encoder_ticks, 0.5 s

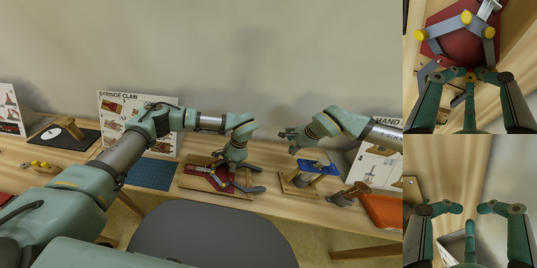R joints 92 56 -99 108 -141 84 -121, 572 -324 120, 44 -8 -89, 80 -42 43, 29, tips 0 -22 133, 19 11 132, -19 11 133. L joints 82 4 -92 90 -132 106 112, 454 -63 56, 0 0 -100, 52 86 0, 18, tips 0 17 146, 15 -7 146, -15 -9 146. Torso joints 346. Base. Camera 107 12 581, 70 12 -71, 17 -98 0
3096,2683,918,3277,445,3008,677,29,0,-22,133,19,11,132,-19,11,133,2978,2095,996,3076,547,3249,3323,18,0,17,146,15,-7,146,-15,-9,146,346,0,0,2048

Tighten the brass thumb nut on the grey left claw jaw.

3097,2684,919,3277,446,3009,676,29,0,-23,132,19,11,132,-19,11,132,3047,2086,909,3075,664,3138,2661,20,0,-9,129,-20,10,118,19,11,117,345,0,0,2048
